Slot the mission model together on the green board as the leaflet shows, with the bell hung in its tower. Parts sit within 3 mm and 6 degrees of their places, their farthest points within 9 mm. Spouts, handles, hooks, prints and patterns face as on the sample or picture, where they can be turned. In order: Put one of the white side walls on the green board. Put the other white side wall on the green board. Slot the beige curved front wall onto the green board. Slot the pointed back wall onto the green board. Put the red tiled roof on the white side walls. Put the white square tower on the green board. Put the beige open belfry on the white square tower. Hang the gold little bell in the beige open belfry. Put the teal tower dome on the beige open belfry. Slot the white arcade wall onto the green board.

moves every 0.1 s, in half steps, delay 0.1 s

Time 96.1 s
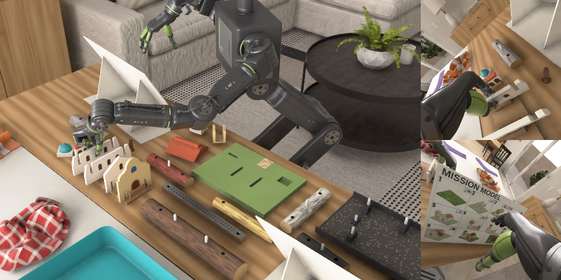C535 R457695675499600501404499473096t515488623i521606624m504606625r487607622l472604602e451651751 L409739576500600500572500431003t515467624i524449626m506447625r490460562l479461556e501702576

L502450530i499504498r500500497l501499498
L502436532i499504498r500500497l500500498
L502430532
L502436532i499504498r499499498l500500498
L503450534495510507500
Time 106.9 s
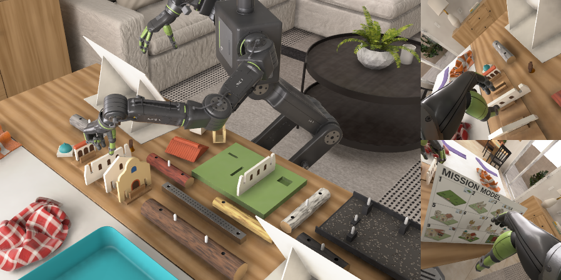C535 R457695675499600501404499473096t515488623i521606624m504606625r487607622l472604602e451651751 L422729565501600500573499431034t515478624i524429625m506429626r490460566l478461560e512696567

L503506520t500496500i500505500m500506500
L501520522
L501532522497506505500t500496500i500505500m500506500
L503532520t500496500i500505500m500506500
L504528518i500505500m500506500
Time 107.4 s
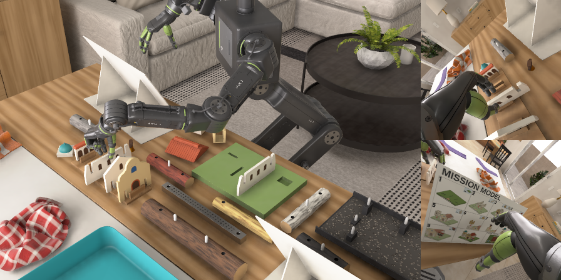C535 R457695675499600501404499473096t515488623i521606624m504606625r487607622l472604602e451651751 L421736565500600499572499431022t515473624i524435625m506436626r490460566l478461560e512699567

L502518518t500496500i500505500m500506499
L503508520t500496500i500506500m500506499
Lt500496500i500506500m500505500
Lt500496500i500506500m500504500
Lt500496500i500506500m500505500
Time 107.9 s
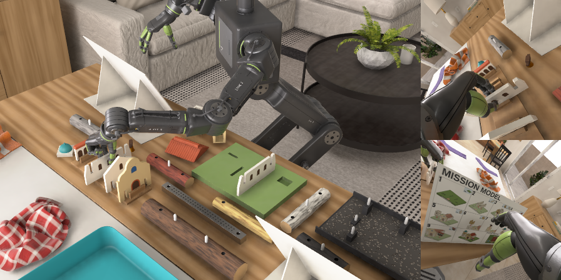C535 R457695675499600501404499473096t515488623i521606624m504606625r487607622l472604602e451651751 L421740565500600499572499431007t515467624i524444626m506445625r490460566l478461560e513701568

Lt500496500i500506500
Lt500497499i499502499m500501499
Lt500491497i498503498m500503498r500499498l501500498
L502490518t501486495i498504497m500505497r500500497
L503476520t501488496r500500497l501500497
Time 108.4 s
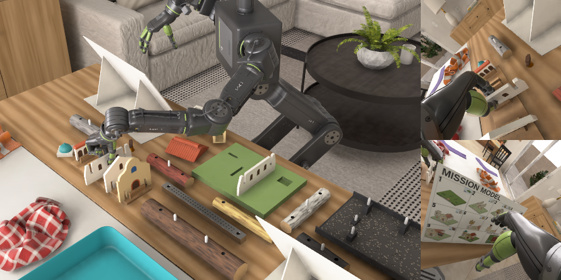C535 R457695675499600501404499473096t515488623i521606624m504606625r487607622l472604602e451651751 L421740565500600499572499431004t515465624i523446626m507446625r490460564l479461558e513701568

L503460520t501488496i499507497m499507496r500500497
L503448520r500500497l501500497
L505444520i499507498m499507497r500500497
L503448520
L503462520498506502500r500499497l500500498
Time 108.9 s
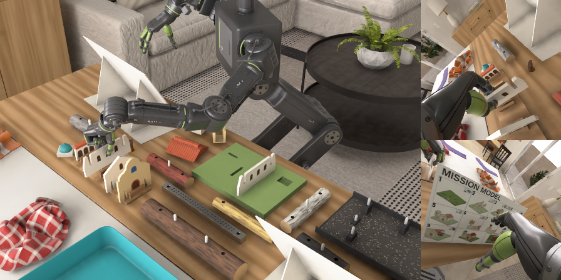C535 R457695675499600501404499473096t515488623i521606624m504606625r487607622l472604602e451651751 L421729565500600499572499431003t515465624i524447626m506447625r490460560l479461555e512696567

L503476522
hold
Lr500499498l500499498
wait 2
Lr499498499l500499499
L501492522
L501490522
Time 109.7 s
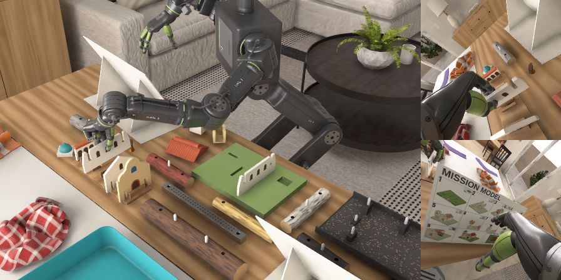C535 R457695675499600501404499473096t515488623i521606624m504606625r487607622l472604602e451651751 L421727565501600499572499431003t515465624i524447626m506447625r490458556l478459551e511695567

L501490522
hold
hold
L505470522
L507446521e455462526
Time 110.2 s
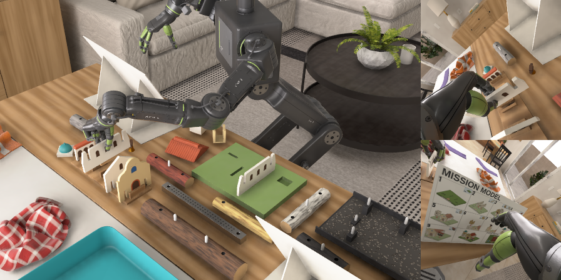C535 R457695675499600501404499473096t515488623i521606624m504606625r487607622l472604602e451651751 L421726566501600499572499431003t515465624i524447626m506447625r490457555l478459551e511695567

L517420518
L530404514499504504500
L550406513
L570418512500502502500
L588440510500502502500
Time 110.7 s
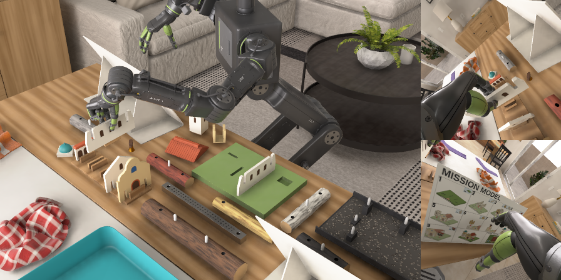C535 R457695675499600501404499473096t515488623i521606624m504606625r487607622l472604602e451651751 L431704566500600499572500431003t515465624i524447626m506447625r490457555l478459551e517686563

L600462508
L608486505502500502500
L611502503e566510481
L611516501502500502500e574504484
L609524501
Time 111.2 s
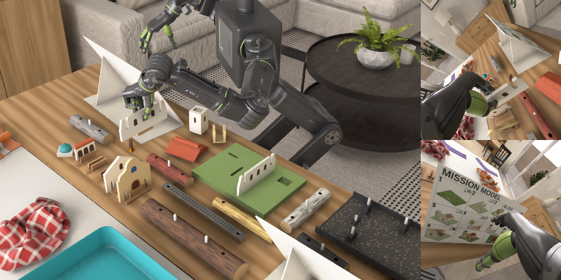C535 R457695675499600501404499473096t515488623i521606624m504606625r487607622l472604602e451651751 L459700567498600499571500430003t515465624i524447626m506447625r490457555l478459551e545687555

L609530499
L609532499502500502500
L609536499500500502500
L609538499
L609536499500500502500
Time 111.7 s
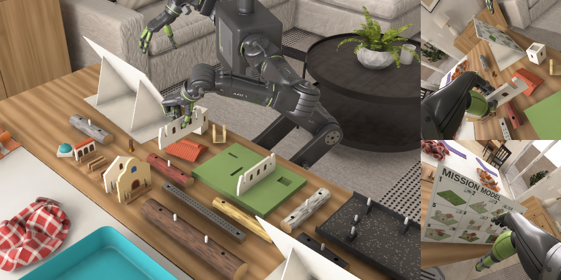C535 R457695675499600501404499473096t515488623i521606624m504606625r487607622l472604602e451651751 L487709567497600499571501430003t515465624i524447626m506447625r490457555l478459551e581676560

L609536501
L607538501
L603542500
L597550501500500500500
L587556500
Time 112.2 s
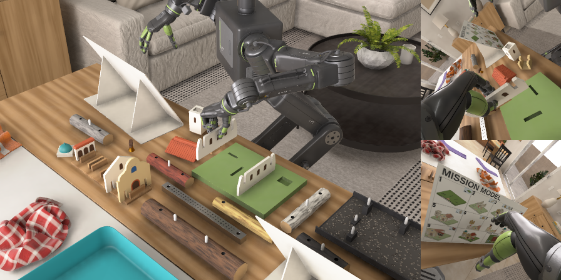C535 R457695675499600501404499473096t515488623i521606624m504606625r487607622l472604602e451651751 L514720567495600500572504430003t515465624i524447626m506447625r490457555l478459551e605665577

L567558501
L549556501
L528548500
L514536500
L506520501
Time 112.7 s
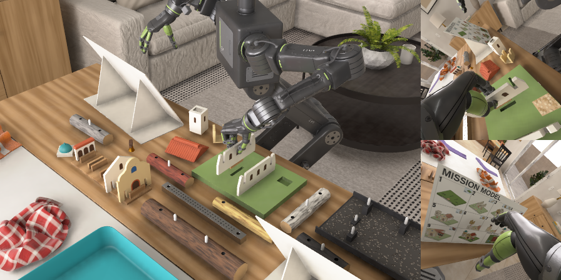C535 R457695675499600501404499473096t515488623i521606624m504606625r487607622l472604602e451651751 L524733567496600501572504430003t515465624i524447626m506447625r490457555l478459551e610665582

hold
hold
hold
L506508497
L507518495500502502500
L508522497
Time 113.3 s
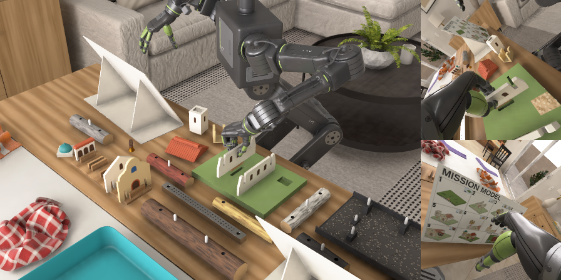C535 R457695675499600501404499473096t515488623i521606624m504606625r487607622l472604602e451651751 L524735566496600501572504430003t515465624i524447626m506447625r490457555l478459551e609665581

L506520499
L504512501
Lt502488497m500508496
hold
hold
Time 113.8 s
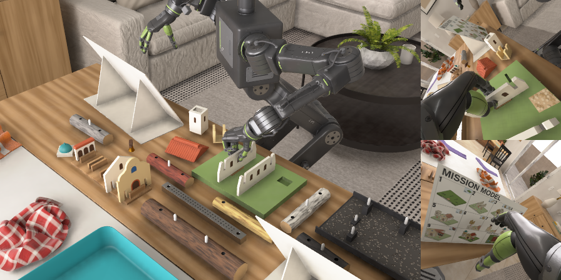C535 R457695675499600501404499473096t515488623i521606624m504606625r487607622l472604602e451651751 L525738566495600501571504430003t515465624i524447626m507447625r490457555l478459551e609666580

L504510501t502485495i498507497m498508495
L504516501t503479492i497510496m498511494
L504520499t503478491
L504520499500498498500
L504518499m499511494
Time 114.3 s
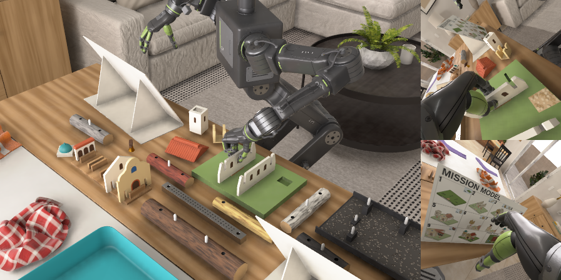C535 R457695675499600501404499473096t515488623i521606624m504606625r487607622l472604602e451651751 L525740566495600501571504430002t516464624i523447625m506447625r490457555l478459551e608666580

hold
hold
L506506499t502484495i499508497m500508496
L506502499t501494499i500503499m500503499
L504500501t500501500i500499500m500499500
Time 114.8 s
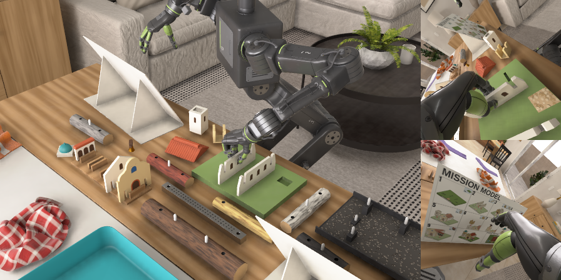C535 R457695675499600501404499473096t515488623i521606624m504606625r487607622l472604602e451651751 L525740566495600501572504430003t516465624i524447626m506447625r490457555l478459551e608666580

L504496501t500503500i499497500m500497500
L504478501t500504500i499495500m500495500
L504458501t500515500i499481500m500482500r500502504l500500503
L498446500t500511500i500484500m500484500r500501503l500501503
L488442498t500506500m501490500r500502506l501502506
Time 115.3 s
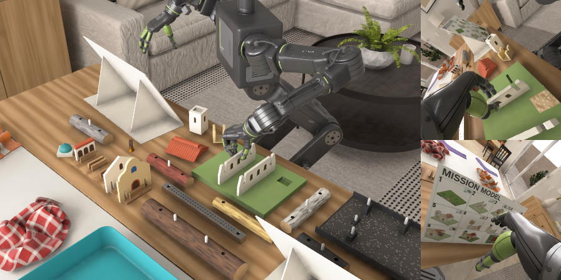C535 R457695675499600501404499473096t515488623i521606624m504606625r487607622l472604602e451651751 L524732566495600501572504430032t515478624i523431626m505431625r490458558l478459553e610665581

L456448488i501498500r500501504l501501503
L424460478l500500503
L403472473500500498500r500500502l500500502
L397478474r500500502
L397480474r500500502
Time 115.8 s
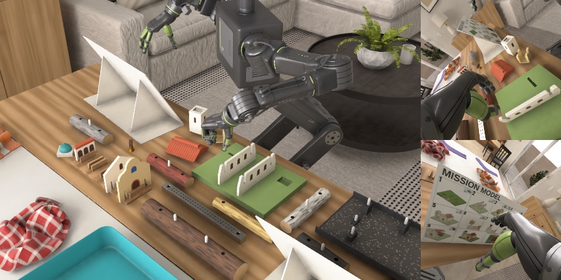C535 R457695675499600501404499473096t515488623i521606624m504606625r487607622l472604602e451651751 L503722560497600501572503430034t516478624i524429626m506429625r490459563l478460558e595669568

L397480474498500498500r500500502l501500501
L399480474r500500502
L399482474l501500501
L397482474e328578465
L397480474498500498500e318560483
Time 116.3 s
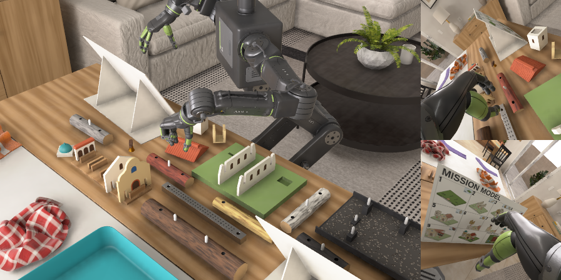C535 R457695675499600501404499473096t515488623i521606624m504606625r487607622l472604602e451651751 L475716551498600501572502430034t516478624i524429626m506429625r490459566l479461559e565685555

L398480476
L400482477
L412488480498500500500
L429498486498500498500
L454512492
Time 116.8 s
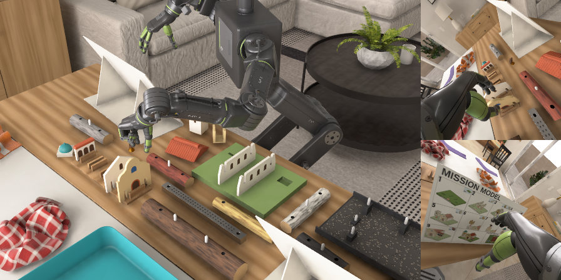C535 R457695675499600501404499473096t515488623i521606624m504606625r487607622l472604602e451651751 L449713545501600501572500431034t516478624i524429626m506429625r490459566l479461559e532688557

L477520497
L496516499
hold
hold
hold
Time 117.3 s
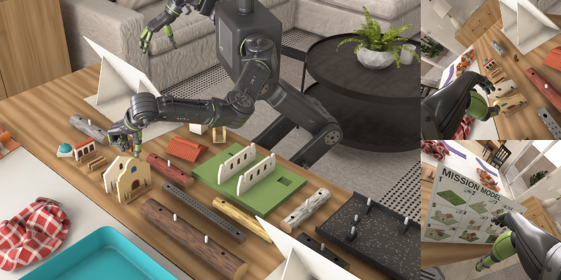C535 R457695675499600501404499473096t515488623i521606624m504606625r487607622l472604602e451651751 L445715543501600500572499431034t516478624i524429626m506429625r490459566l479461559e528688559

L503516508t499495500i500506500m500505500
L503532508
L505542505t500495500i500507500m500505500
L505546505498500502500t500495500i500507500m500505500
L505548505t500496500i500507500m500505500
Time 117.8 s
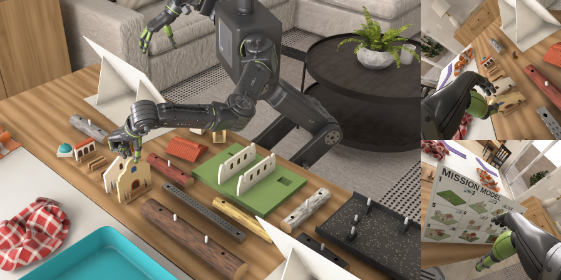C535 R457695675499600501404499473096t515488623i521606624m504606625r487607622l472604602e451651751 L445723543500600499572499431021t515472624i524437626m506435625r490459566l479461559e529692559

L505546505t500496500i500507499m500505500
L505538505t500496500i500507499m500505500
L505528505t500495500i500506500m500505500
L507514507t500495500i500505500m500505500
Lt500499500m500505500
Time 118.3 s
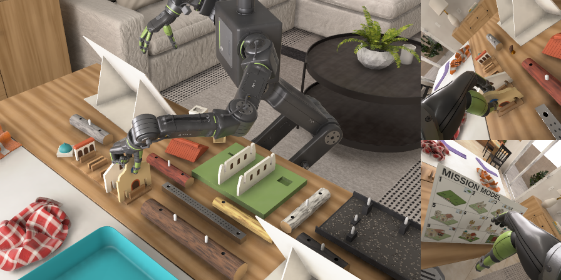C535 R457695675499600501404499473096t515488623i521606624m504606625r487607622l472604602e451651751 L445732543500600499572499430006t515466625i524446626m506443625r490459566l479461559e530696559

L505502505i499500500m500505500
Lt500496499i499502499m500501500
Lt501490498i499504499m500501499r500500499l500500499
L505498505t501486496i499507498m499503497r500500497l500500497
L505482505t501485495i498508497m499506497
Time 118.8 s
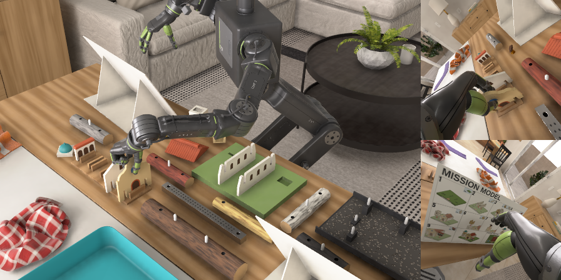C535 R457695675499600501404499473096t515488623i521606624m504606625r487607622l472604602e451651751 L445732543500600499572499430004t515465625i524446626m506445625r490459565l479461558e530696559

L505464505r500500497l501500497e444476516
L505452505i497509497r500500497
L507446507i498509497l501499498
L506444515500496500500r500500497l500500498
L505442522500490500500
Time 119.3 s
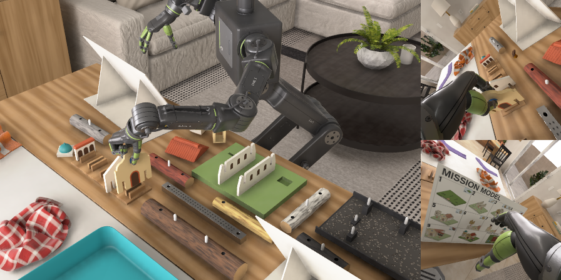C535 R457695675499600501404499473096t515488623i521606624m504606625r487607622l472604602e451651751 L445720543501600499573499432003t514465624i524447626m506446625r490460560l479460554e530690558

L508444531500480502500m500507497r500499497l500500498
L512450543500470502500
L514456544500464502500
L512458545500464502500r500499498l500499499
L512462545500466502500
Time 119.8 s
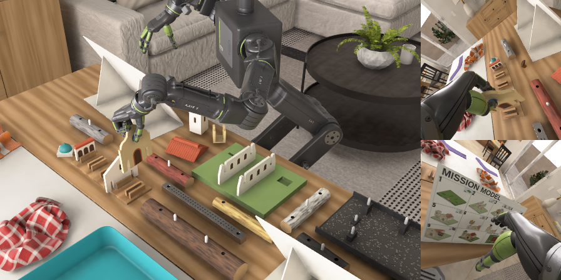C535 R457695675499600501404499473096t515488623i521606624m504606625r487607622l472604602e451651751 L447707553500600498588499453003t514465624i525448626m507446626r490459557l479460552e539688556

L513464547502466502500
L513464547502466502500t502486496m499507496r499499499l500499499
L512466545502466502500
L511470539500470500500
L510476531500476500500
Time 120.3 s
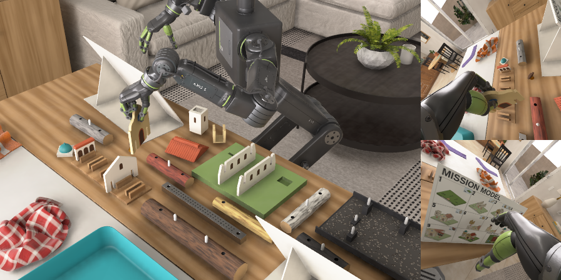C535 R457695675499600501404499473096t515488623i521606624m504606625r487607622l472604602e451651751 L450698564500600498598500482003t514465625i524448626m506446625r490457556l478458551e544685555

L508482525502482500500
L506488517502488500500
L504492512
hold
L505500503
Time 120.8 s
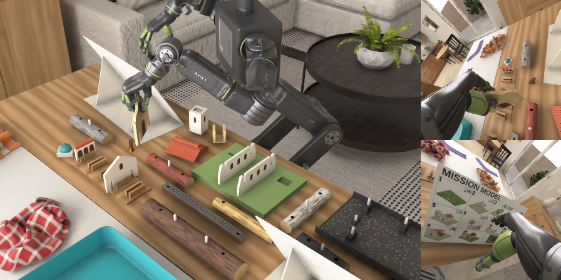C535 R457695675499600501404499473096t515488623i521606624m504606625r487607622l472604602e451651751 L450694568500600499600500492003t514465625i524448626m506446625r489457556l478458551e543684555

hold
B500500501
B497499508
Lt503485495 B492497520
B486495535
B481494548
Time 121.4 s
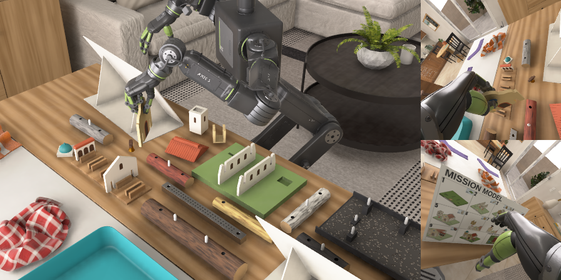C535 R459695673499600501405500469096t515488623i521606624m504606625r487607622l472604602e450651748 L457695565501600499600499496003t515465625i524448626m506446625r489457556l478458551e554684557

B477493559
B474491567
B473490572
B472490573
B473490571
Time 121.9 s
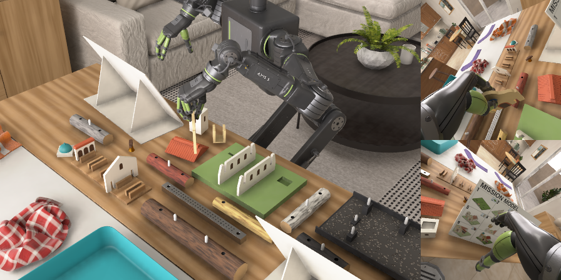C535 R477694661499600501415499447096t515488623i521606624m504606625r487607622l472604602e450651731 L501695556501600499598500520003t515465625i525448626m506446625r489457556l478458551e598684572

B475491567
B478492560
B481494549
B486496536
B491497523
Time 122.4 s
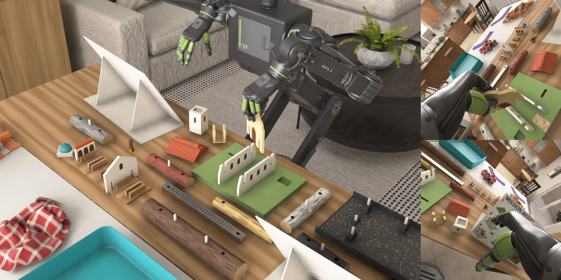C535 R495695655499600500429499430096t515488623i521606624m504606625r487607622l472604602e453651717 L541695557501600499591500541003t515465625i525448626m506446625r489457556l478458551e630684592

hold
hold
hold
hold
L505496505498498500500
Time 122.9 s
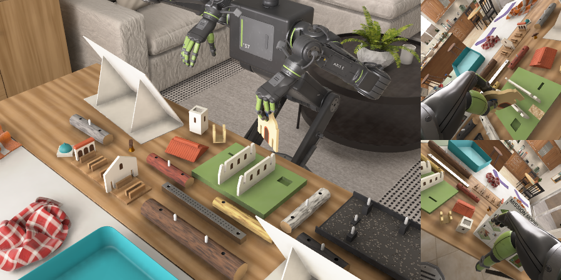C535 R497695654499600500431500428096t515488623i521606624m504606625r487607622l472604602e453651716 L545695557501600500590499543003t515465625i525448626m506446625r489457556l478458551e632684594

hold
hold
hold
hold
hold
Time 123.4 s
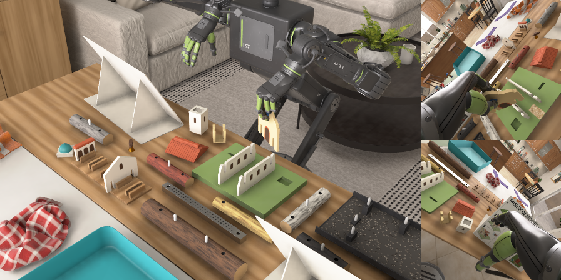C535 R497695654499600500431499428096t515488623i521606624m504606625r487607622l472604602e453651716 L546695558501600499590500544003t515465625i525448626m506446625r489457556l478458551e632684594

R501502506500500500500 L500506512500494500500
L498512518500486502500
L497516525498478502500
L496518527498474502500
L496520529501472504500
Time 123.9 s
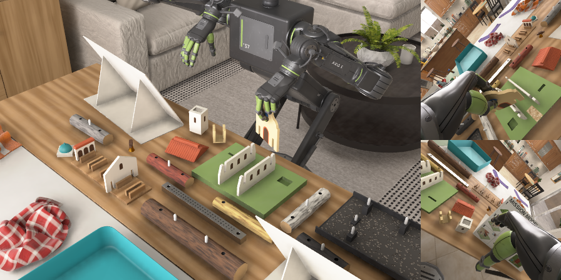C535 R497695654498600500431499428096t515488623i521606624m504606625r487607622l472604602e453651717 L545697561501600498584500554003t515465625i525448626m506446625r489457556l478458551e634685595

L496520527501474504500
L498520527501476504500
L497520525500476502500
L497524523500478502500
L497528521500482502500
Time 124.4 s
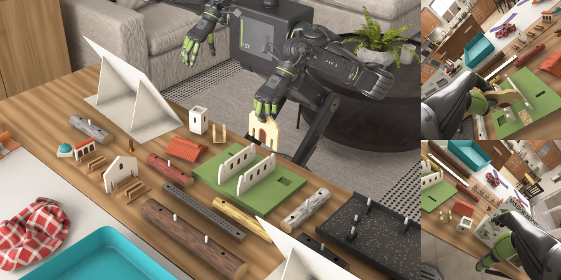C535 R497695654498600500431499428096t515488623i521606624m504606625r487607622l472604602e453651717 L544703567498600498568502573003t515465625i525448626m506446625r489457556l478458551e635686595

L498530516502486502500
L500526512
L501516508500496500500
hold
hold
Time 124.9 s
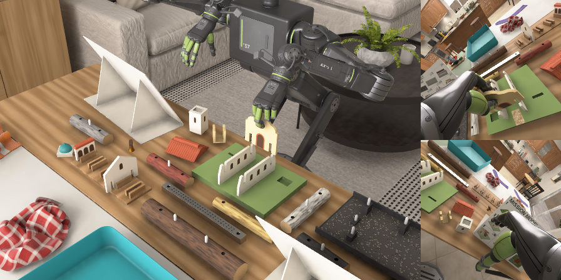C535 R497695654498600500431499428096t515488623i521606624m504606625r487607622l472604602e453651716 L543709570498600499561502579003t515465625i525448626m506446625r489457556l478458551e636687595

hold
hold
L502498502
L504498501
hold
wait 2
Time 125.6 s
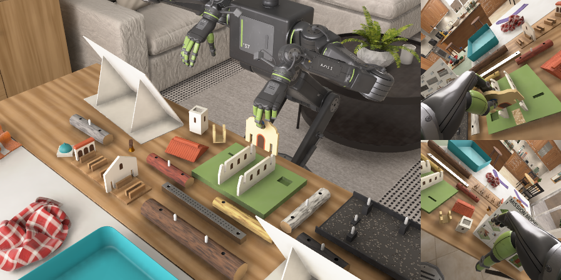C535 R497695654498600500431499428096t515488623i521606624m504606625r487607622l472604602e453651717 L543709569498600499561502579003t515465625i525448626m506446625r489457556l478458551e636687596

L500508502498502502500t504479493i496511495m499509496
L500514502t505476491i496513494m499510495
L500516502
L501516504m499511494
L503522504
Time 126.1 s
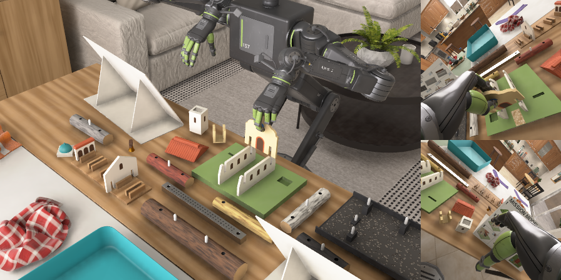C535 R497695654498600500431499428096t515488623i521606624m504606625r487607622l472604602e453651717 L543713569497600498562503578002t515464625i524448626m506446625r489457556l478458551e637688596

L502526502
L503530504
L501530504
L503520504
L503512504
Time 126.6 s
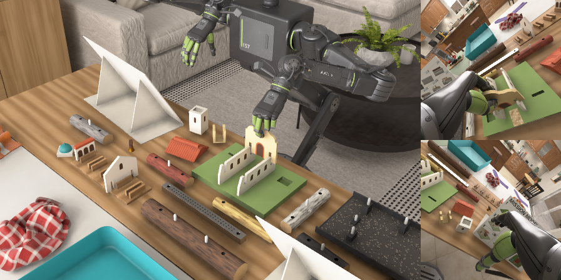C535 R497695654498600500431499428096t515488623i521606624m504606625r487607622l472604602e453651716 L543719569497600498562503578002t515464625i524448626m506446625r489457556l478458551e639689597

hold
hold
L501506504
L501512504
L503516504
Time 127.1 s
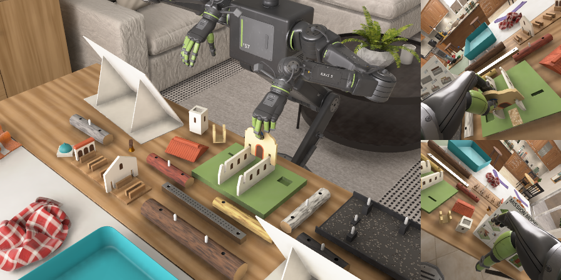C535 R497695654498600500431499428096t515488623i521606624m504606625r487607622l472604602e453651716 L543720569497600498562503578002t515464625i524448626m506446625r489457556l478458551e639689597

L502518502
L502518502
L502518502
L503518504500500500500
R504502501500500500500 L502512502
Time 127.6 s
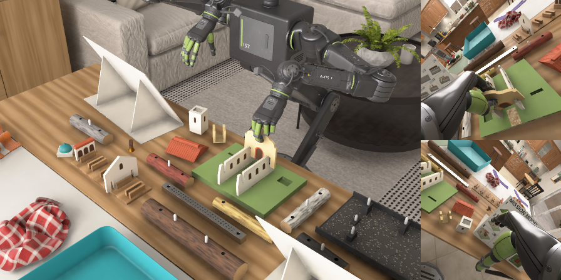C535 R497695654498600500431499428096t515488623i521606624m504606625r487607622l472604602e453651716 L543723569497600498562504578002t515464625i524448626m506446625r489457556l478458551e639690598

hold
hold
L504514501
L504524501498500500500
L504530501498500498500
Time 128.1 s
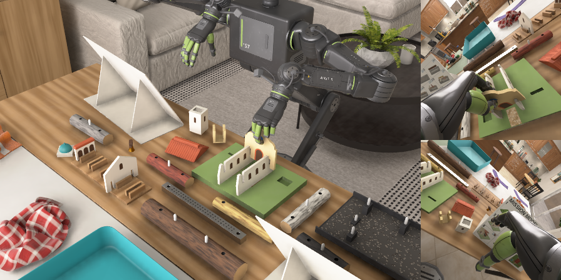C535 R497695654498600500431499428096t515488623i521606624m504606625r487607622l472604602e453651716 L543725569496600497562504578002t515464625i524448626m506446625r489457556l478458551e640690598

L506534501498500498500
R504500501 L506530499
L506524501498498500500t503476491m499510495
L506516501
L506514501500500498500
